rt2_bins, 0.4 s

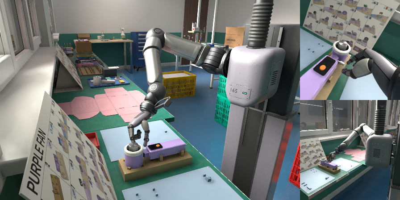R 513 -118 60, 14 45 -88, 96 -29 1, 8, tips 12 25 105, 13 55 105, 5 35 60, -8 34 55. Base. Camera 878 379 448, -59 -73 -35, -78 63 1

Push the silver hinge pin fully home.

0 123 138 128 128 128 128 229 128 128 128 128 128 128 128 129 129 128 128 128 128 128 128
